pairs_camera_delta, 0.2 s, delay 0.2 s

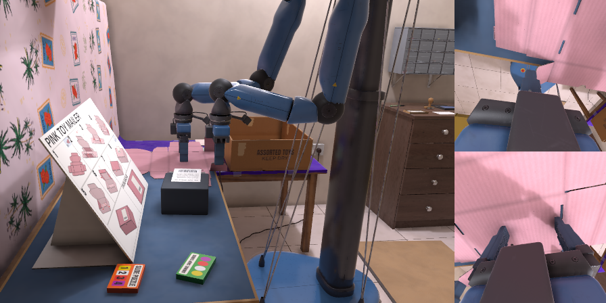R -162 9 1413, -4 95 30, -15 -31 94, 94. L -26 29 1229, -4 96 29, -15 -30 94, 0. Base. Camera 467, 3 -95 -30

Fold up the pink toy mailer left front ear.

R: position x=-1 y=+9 z=+2 rotation rx=+0.0 ry=+0.0 rz=-0.1 | L: position x=-9 y=-15 z=+52 rotation rx=+0.6 ry=+0.1 rz=-0.1 grip=+1 | base forward=+0 left=+0 turn_left=+0.0
